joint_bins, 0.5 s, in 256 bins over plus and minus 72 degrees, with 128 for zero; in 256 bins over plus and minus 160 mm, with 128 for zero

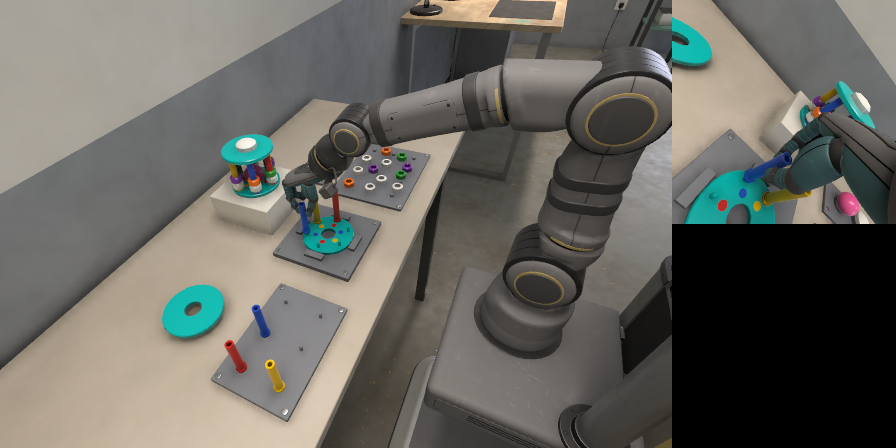R joints 6 -5 8 117 -1 29 3, 481 21 89, 3 0 -100, 100 -1 3, 3, tips 13 28 105, 14 49 106, 6 37 58. Torso joints 435. Base. Camera 163 454 545, 36 -63 -68, -90 -44 -7

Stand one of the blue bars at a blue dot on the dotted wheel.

128 129 128 129 128 126 128 0 128 128 128 128 128 128 128 128 127 128 128 128 128
